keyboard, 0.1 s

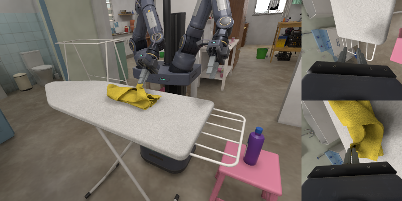R -61 249 678, -40 69 -60, 57 70 43, 3. L 228 207 606, -38 71 -60, 52 70 49, 30. Camera 1228, -3 46 89, 100 7 0

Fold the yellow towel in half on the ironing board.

R> a16 r7 w9 e6 l6 x2 L> a10 f2 w5 j1
